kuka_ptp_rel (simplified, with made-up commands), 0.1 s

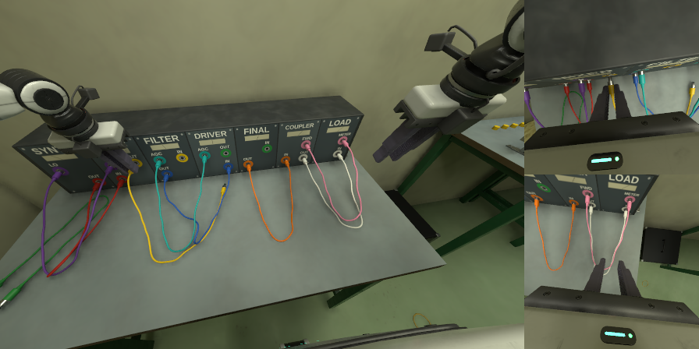R joints 106 75 -81 118 -86 98 -136, 429 -344 216, 29 0 -96, 0 -100 0, 30. L joints 112 51 -116 87 94 -68 37, 585 332 112, 29 1 -96, 4 -100 1, 13. Torso joints 361. Base. Head -8 45. Camera 151 -11 472, 70 -9 -71, -13 -99 0

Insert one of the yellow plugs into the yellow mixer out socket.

R: PTP_REL {A1 -0.09, A2 -0.18, A3 -0.08, A4 -0.23, A5 -0.08, A6 -0.06, A7 -0.06}
L: PTP_REL {A1 -0.97, A2 -1.49, A3 0.53, A4 -2.97, A5 0.81, A6 -0.09, A7 -1.51}
L: GRIP(0.0)
